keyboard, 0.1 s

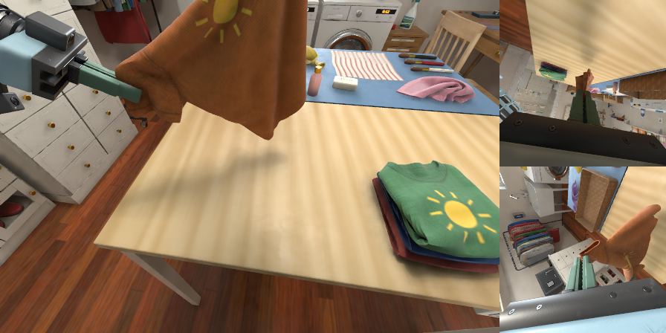R 63 -134 371, -37 62 69, 31 78 -54, 3. L -181 155 294, 80 57 16, -21 1 98, 3. Base. Camera 1172, 0 75 67, 100 0 0

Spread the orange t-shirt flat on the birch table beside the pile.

R> x3 L> x1 B -2 5 0.1
